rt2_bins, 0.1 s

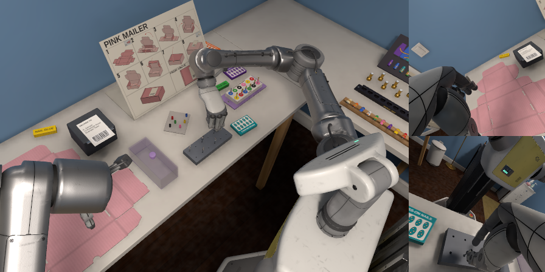R 494 -276 60, -3 7 -100, -86 51 7, 4, tips 16 36 134, 17 65 136, 7 47 80, -11 44 71. L 509 281 335, 0 0 -100, -100 0 0, 104, tips 9 10 133, 25 -112 135, 6 -113 135, -11 -113 131. Camera 143 417 977, 30 -54 -78, -82 -56 7

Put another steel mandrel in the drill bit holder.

0 128 128 126 128 128 128 244 128 128 128 128 128 128 128 128 128 128 128 128 128 128 128 128 128 128 0 128 128 128 128 128 128 128 128 128 128 128 128
